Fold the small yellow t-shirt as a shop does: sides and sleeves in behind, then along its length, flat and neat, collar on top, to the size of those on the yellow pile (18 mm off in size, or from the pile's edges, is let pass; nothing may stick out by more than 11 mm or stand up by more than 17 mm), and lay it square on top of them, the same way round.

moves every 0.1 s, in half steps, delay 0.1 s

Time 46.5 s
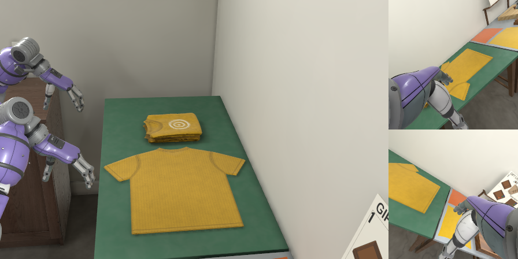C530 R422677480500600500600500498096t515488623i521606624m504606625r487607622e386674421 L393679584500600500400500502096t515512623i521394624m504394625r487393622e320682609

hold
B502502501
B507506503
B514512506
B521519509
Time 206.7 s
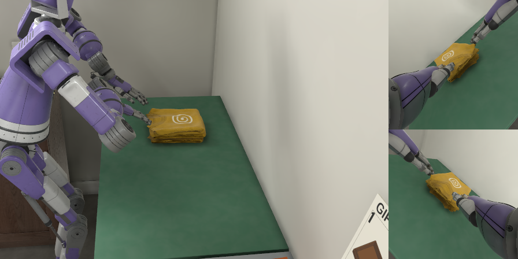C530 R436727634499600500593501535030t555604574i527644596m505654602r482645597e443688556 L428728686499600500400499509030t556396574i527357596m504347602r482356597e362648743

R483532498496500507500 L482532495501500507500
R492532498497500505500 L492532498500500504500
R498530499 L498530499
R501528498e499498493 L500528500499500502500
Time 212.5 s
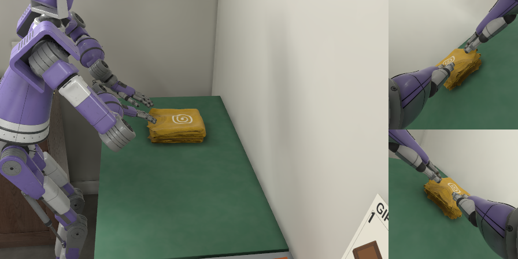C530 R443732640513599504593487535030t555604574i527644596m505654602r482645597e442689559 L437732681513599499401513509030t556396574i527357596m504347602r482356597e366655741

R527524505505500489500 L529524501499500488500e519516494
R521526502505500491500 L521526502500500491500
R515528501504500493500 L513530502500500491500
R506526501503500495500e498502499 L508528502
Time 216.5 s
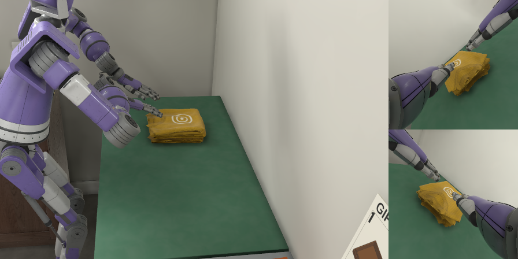C530 R449723641510599504593489535029t555604574i527644596m504653602r482645598e446686559 L443723685511599499401511509030t556396574i527357596m504346602r482356597e368650742

R509464496496500507500e517480502 L507462508501500507500
R510466494496500507500e518478500 L508466506500500509500
R512468495496500507500 L510470507500500509500
R511474497497500505500 L509472509501500507500
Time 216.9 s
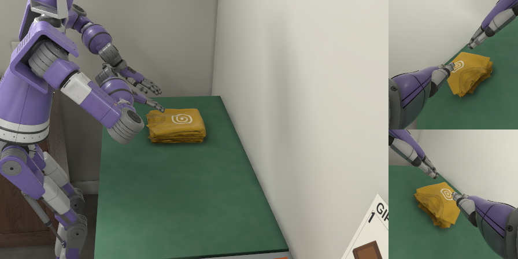C530 R450716640505600502593495536029t555604574i527644596m504653602r482645598e449682560 L444716687505600499401505509030t556396574i527357596m504346602r482356597e368646743

R511472497497500505500 L509472509502500505500
R507476495 L506476505502500505500
R506482496500500504500 L504482505
R505490498 L504490502
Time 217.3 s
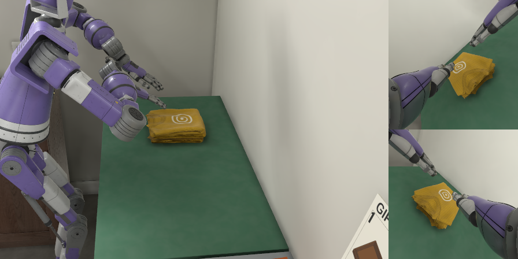C530 R452711639502600500593498536029t555604574i527644596m504653602r482645598e451679560 L445711688501600500400501509030t556396574i527357596m504346602r482356597e369643743

R503496499499500502500 L502494501499500502500
hold
hold
hold
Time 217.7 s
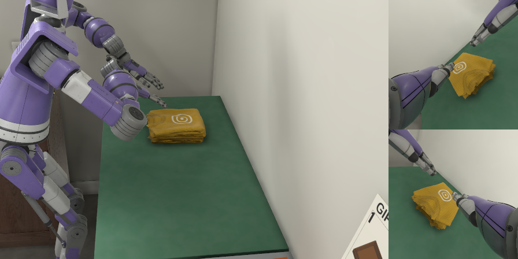C530 R452710639500600500593500536029t555604574i527644596m504653602r482645598e452679560 L446709689500600500400500509030t556396574i527357596m504346602r482356597e370642743

Lt509506503i499504505m500502502
Lt522529519i497512513m500511510r501504505
Lt516559537i495526522m500527519r502511511
Lt484583545i496527519m500534517r504526519
Lt445586532i497525514m500533512r504531518
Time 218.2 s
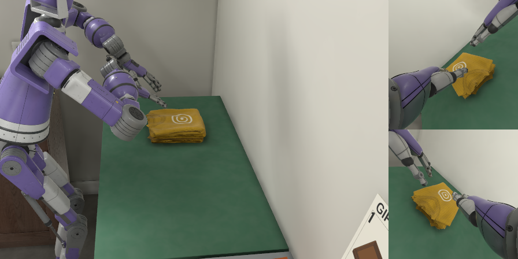C530 R452710639500600500593500536029t555604574i527644596m504653602r482645598e452679560 L445709689500600500400500509052t577437601i523375614m504366617r484363606e370642743

Lt445558513m500521505
Lt468530500r501513505
Lt491512497
Lt494505498
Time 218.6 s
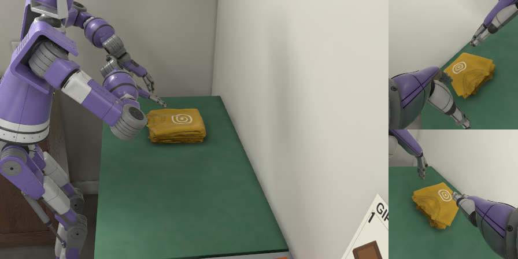C530 R452710639500600500593500536029t555604574i527644596m504653602r482645598e452679560 L445709689500600500400500509096t521509624i521394624m504393625r487392621e370642743

hold
Rt507495503i499497505m500499501
Rt522473517i497487514m500490509r501496504
Rt518444535i496478519m500477517r503485513
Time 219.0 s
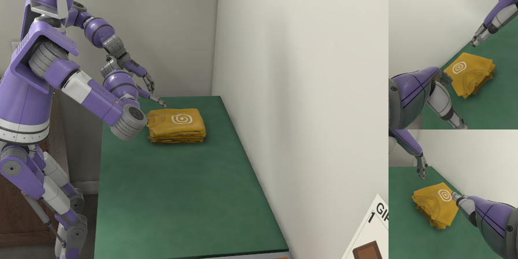C530 R452710639500600500593500536031t559601576i527642599m504652603r482645598e452679560 L445709689500600500400500509096t515512623i521394624m504393625r487393621e370642743

Rt488419545i495472520m500467518r504480516
Rt442410533m500467513r504476515
Rt447442516i498484508
Rt463467500m500488502r501483507
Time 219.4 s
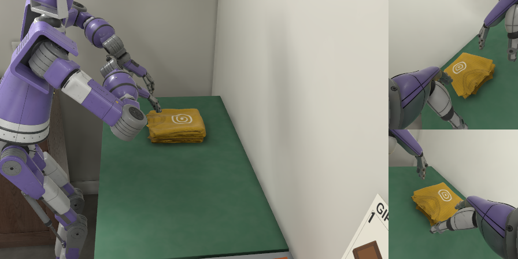C530 R452710639500600500593500536090t539508626i521613621m504614624r487620616e452679560 L445709689500600500400500509096t515512623i521394624m504393625r487393621e370642743

hold
Rt494494498
hold
hold
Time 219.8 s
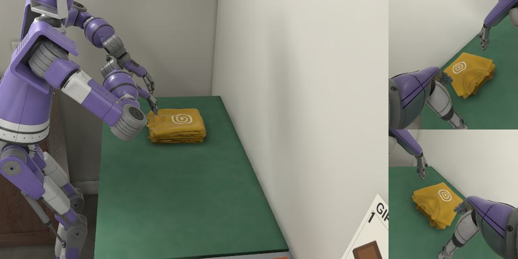C530 R452710639500600500593500536096t516489623i521606624m504606625r487607621e452679560 L445709689500600500400500509096t515512623i521394624m504393625r487393621e370642743

R507502499503498495500t499502500i500498501m500497500r500497500 L507504504499502493500t500498501i500502501m500503500r500502500
R513504496505494489500t499504501i500497501 L512506506497506487500t500496502i500505502m500505501r500505500
R517504493507492486500t500506501i500499500m500499500r500496500 L514506507497508485500m500504500
R517506493509492487500t500510502i500497501m500498500r500495500 L514508507497508485500t500495501i500505501m500503500
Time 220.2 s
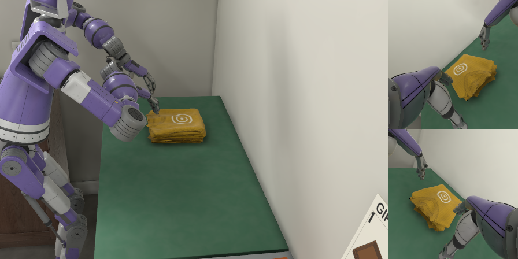C530 R455710639505600503592494538096t515491624i521603625m504604625r487604622e452678558 L447710689505600499401506512096t515510624i521397625m504397625r487397621e368643743

R519508494509494487500t500503500i500497500m500495500 L518510509497506485500t500496501i500502500m499500500r500503500
R522510493508494488500t500502500m500494500r500495500 L520512510497506485500t500492502i500504501m500501501r500505500
R522512493506494488500i500498499m500495500 L520514510497506485500t500497500i500503500m500505500
R522514493507492486500t500503500i500501500m500499500r500496500 L518516509497508485500t500497500i500501500m500502500r500504500
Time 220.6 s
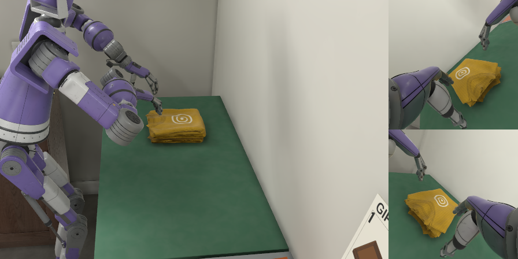C530 R459712637514599509589483542087t515497624i521598626m504599625r487598622e450677551 L452712691516599496403517516088t515503625i521402626m504399626r487402621e366644743

R521516495509492487500t500509501i500497501m500498500r500497500e491492469 L518516509497508485500t500503499
R521518495509492487500t500504500i500495500m500495500r500495500 L517518506496506487500t500498499i500503499m500504500r500505500
R518518496507494486500i500497499 L516522504497506485500i500503500
R513520496506494488500t500501499i500499499m500495500r500496500 L512524504497508485500t500496500i500503500r500505500
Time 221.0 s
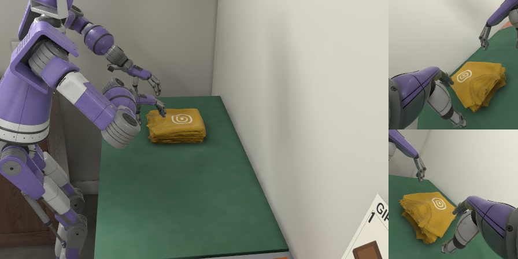C530 R464715637523596515584472546077t515503625i521594626m504595625r487593621e448676544 L456716693526596492406527521083t515502625i521405626m504403625r487407621e365646743

R510524498508494488500t500502500i500496500m500495501r500497500 L507526504497508485500t500495500i500504500m500505500
R509528500509492487500t500504500i500494500m500495500r500496500 L506528501497506485500t500495500m500505500r500504500
R507530499507492486500m500496500 L506530501495506484500i500503500m500505500
R507530499507494486500t500504500i500495500m500495500r500495500 L506528501495508484500t500496500i500504500m500505500r500505500
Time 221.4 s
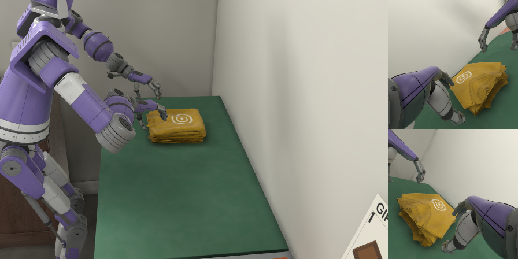C530 R466720637531592522579462548069t515505625i521590625m504589625r488589621e445678540 L458721693536593488411538525072t515496624i521409626m504409625r487411621e364651742

R506530501509494487500t500504500i500495500 L507528499497508485500t499495500i500504500m500505500
R506528501509492487500t500504500i500497500m500499500r500495500 L505528498497508485500i500504500m500505500r500505500e480552481
R504528500509492487500t500501500i500498500m500498500r500498500 L508524493495508484500t500496500i500504500m500505500
R504526500506492488500t500504500i500495500m500495500r500496500 L507524495497508485500t500496500i500504500m500505500r500504500
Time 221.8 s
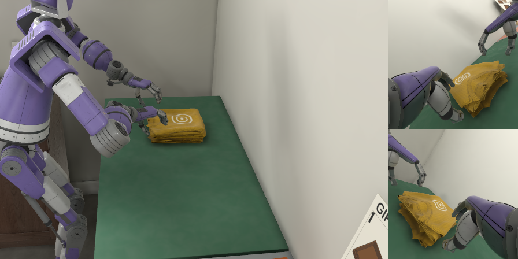C530 R468726637539587529572452550061t515509625i521585625m504585625r488584621e441680537 L459727692545588482417548529061t515491624i521414626m504415625r487417621e360661739

R505522503506494488500e492508498 L511520492497508485500t500496500i500504500m500504500
R504520505506494488500t500504500i500496500e494508499 L504520505498506486500t500496500i500504500m500503500e443610419
R504518505506496492500t500503500e495508502 L499522511500500491500t500498500i500501500m500501500e458580433
R504514505t500508499i500495500m500497499 L500518509t500492499i500504499m500503499e484538465
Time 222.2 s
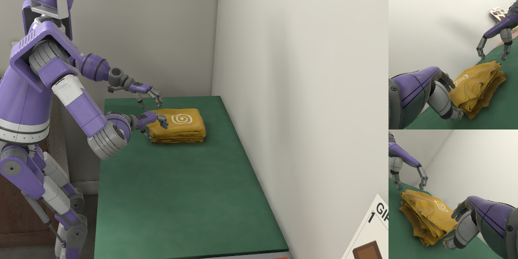C530 R469730638545583534566444550053t515512625i521580625m505580625r488581621e438682536 L461731691552583477424556532053t515487624i521418626m504420625r487420621e351680727

Rt500501500i500499500m499499500 Lt500499500i500501500m500501500
Lt500501500i500501500
Rm500501500 Lm500499500
L500500500
hold
